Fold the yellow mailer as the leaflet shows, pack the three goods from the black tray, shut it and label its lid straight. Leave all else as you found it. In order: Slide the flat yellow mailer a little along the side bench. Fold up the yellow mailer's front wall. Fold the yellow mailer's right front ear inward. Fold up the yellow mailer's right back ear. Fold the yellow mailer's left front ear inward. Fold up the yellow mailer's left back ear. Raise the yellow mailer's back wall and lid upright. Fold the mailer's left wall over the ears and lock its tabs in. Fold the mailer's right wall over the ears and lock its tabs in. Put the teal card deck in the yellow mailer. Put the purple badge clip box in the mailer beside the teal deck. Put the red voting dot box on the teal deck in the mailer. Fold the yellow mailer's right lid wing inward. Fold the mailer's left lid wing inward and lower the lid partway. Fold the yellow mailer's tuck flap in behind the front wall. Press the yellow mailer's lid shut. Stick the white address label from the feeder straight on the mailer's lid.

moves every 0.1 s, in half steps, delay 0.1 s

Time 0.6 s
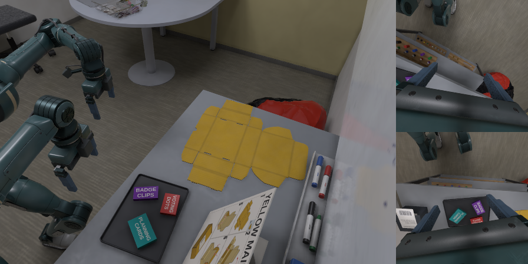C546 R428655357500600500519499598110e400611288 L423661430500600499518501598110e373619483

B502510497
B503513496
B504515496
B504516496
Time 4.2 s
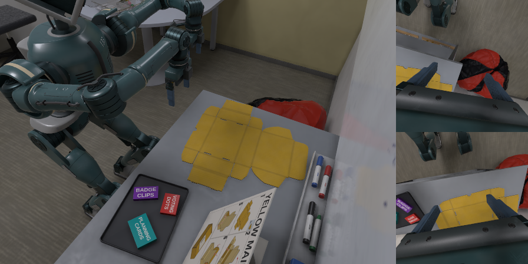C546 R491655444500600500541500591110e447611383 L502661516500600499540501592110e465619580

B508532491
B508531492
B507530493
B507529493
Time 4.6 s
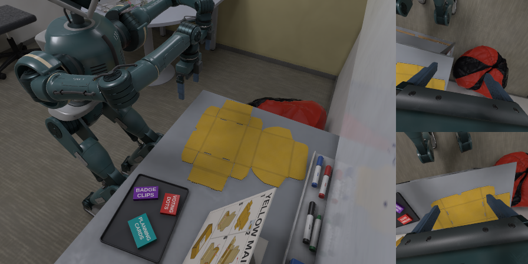C546 R499655453500600500543499590110e454611393 L512661524500600500542501591110e477619589

B507527493
B506525493
B505524493
B505522494
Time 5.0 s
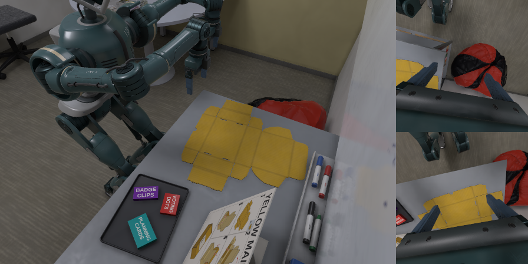C546 R506655460500600500545499589110e460611401 L520661531500600500544501590110e487619596

B505520495
B505519495
B504517496
B503514496
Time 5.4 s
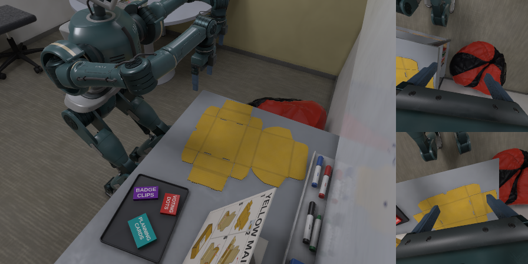C546 R511655465500600500547500588110e464611407 L527661536499600499546501589110e494619602

B503512497
B503511497
B502509498
B501507498
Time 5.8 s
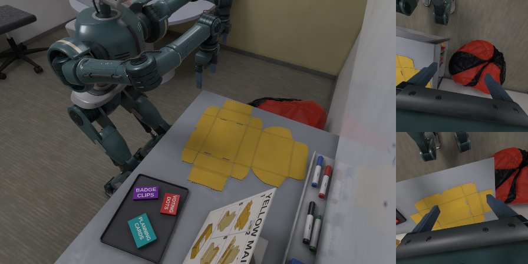C546 R514655468500600500547500588110e467611410 L530661539499600499546501589110e498619605

B501504499
B501502499
hold
hold
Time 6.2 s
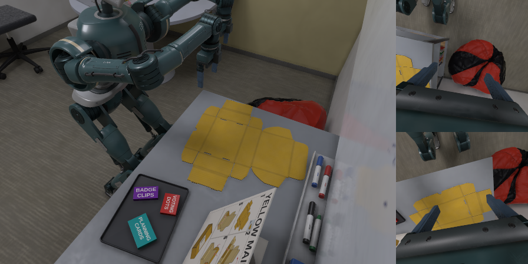C546 R515655468500600500548500588110e467611411 L531661539500600500547501588110e500619606

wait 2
R499500504503500500500
R497502513509502502500
R494504521515504504500e499506494
R494504528521504506500e498506493
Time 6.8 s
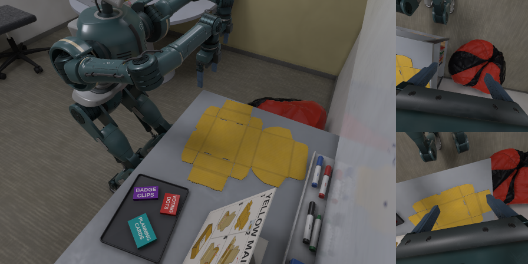C546 R514656470500600505549496587110e467612410 L531661539500600500547501588110e500619606

R491500538528506506500e497510490
R491496548534510508500e497516488
R489490554540512510500e497518485
R485482562546512512500e497518485
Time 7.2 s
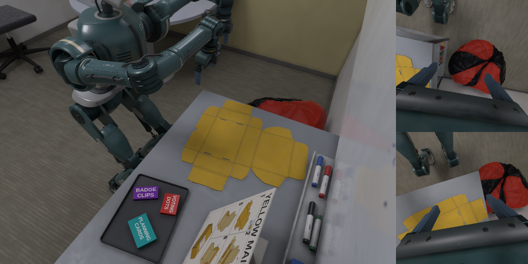C546 R513655479495596527554480582110e467615408 L531661539500600499547501588110e500619606

R484472563549514515500e495518484
R486460565553518520500e493518482
R487448563556520523500e495520484
R491434561556522525500e492522481
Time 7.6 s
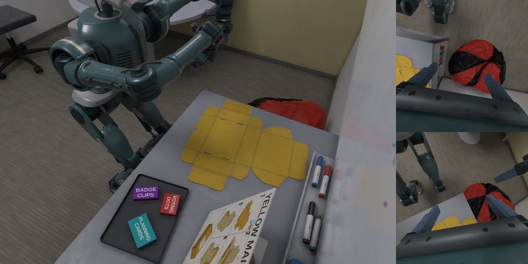C546 R509648494489577562567460562110e465619404 L531661539500600500547501588110e500619606

R497422553558524529500e490522480
R506412542562528535500e489520479
R518406529562530537500e487522477
R531400516561532542500e489522481
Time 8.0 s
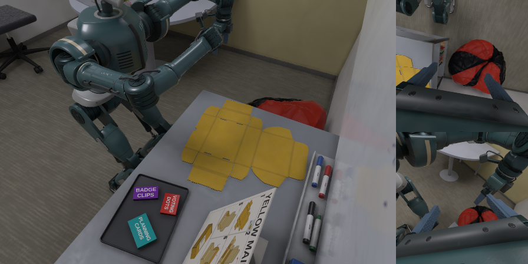C546 R510630504491539592587458526110e463623400 L531661539499600500547501588110e500619606

R542400497562536547500e489522481
R557408478563540553500e484526478 Le500500500
R570418461561540559500e486526479 Le499498502
R583436445559540565500e486526479
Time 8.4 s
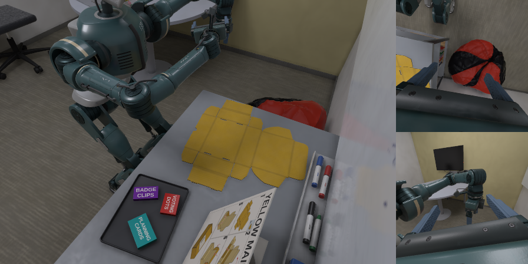C546 R520609502513494599599491486110e460628396 L531661539500600499547501588110e500619606

R589460430556540568500e485528481
R592486416553540573500e480526477
R592512406549540578500e480526480
R582538402546538581500 Le501500498
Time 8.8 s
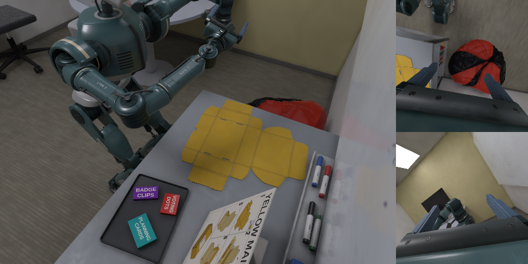C546 R540602485552473581579552466110e456633391 L531661539500600499547501588110e499618606

R570564402544538584500e475520476
R553590404539536588500e477522480
R528608413535530590500e474518478
R502620428532524590500e475520481
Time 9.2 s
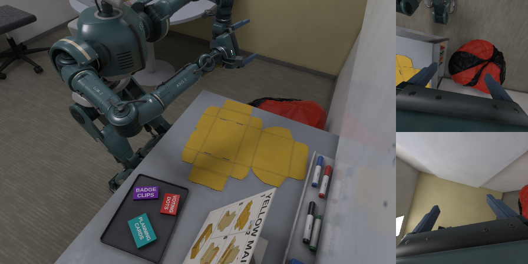C546 R554619464583497556519595477110e451637386 L531661539500600499547501588110e500619606

R478626440530522593500e475516481
R451622455525516589500e475512481
R429618468522512587500e475510481
R414600474518508582500e475510483
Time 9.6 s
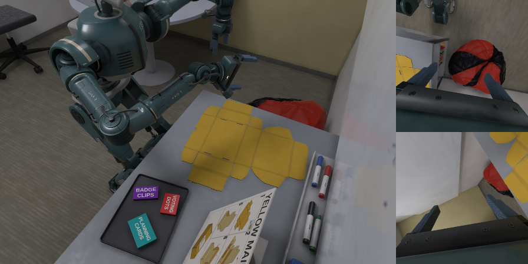C546 R546646452577543548451587500110e445641382 L531661539500600499547501588110e500619606

R407580474513506575500e477506485
R409560468507506566500e478502486
R416544456501508558500e477506487
R424530445497512550500e477502487
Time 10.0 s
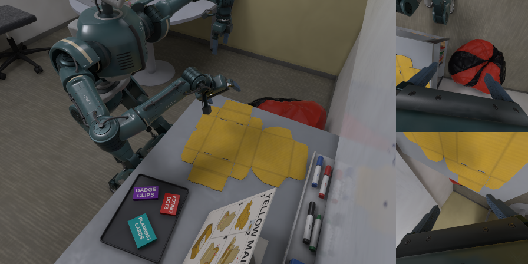C546 R526662445547573549413549511110e439643378 L531661539500600499547501588110e500619606

R436522436492514544500e480494487
R444514432488516536500e481492488
R451506430487518530500e479498489
R454502435487518527500e479496489
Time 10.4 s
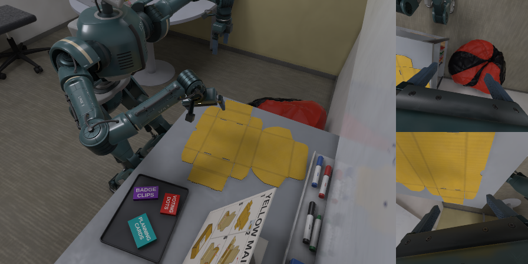C546 R512666431527587540404521519110e434642375 L531661539499600499547501588110e500619606

R458500440486518525500e486492492
R463498446487516520500e488494493
R467498454489512517500e485500493
R472498464492510514500e491496496
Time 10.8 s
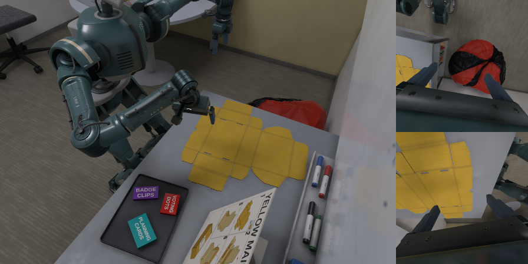C546 R502666419515594529405506530110e430642373 L531661539500600500547501588110e500619606

R478498473494508511500e491498496
R483498482497506508500
R490498490496504505500
R496500495
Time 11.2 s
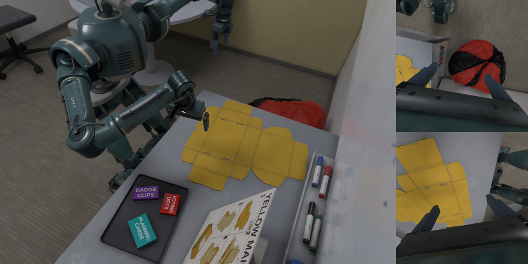C546 R498666413510596525407500536110e428641372 L531661539500600500547501588110e500619606

hold
hold
R517516465500500500460 L501506476498514499460
R536534430500500500460 L504510452494530498460
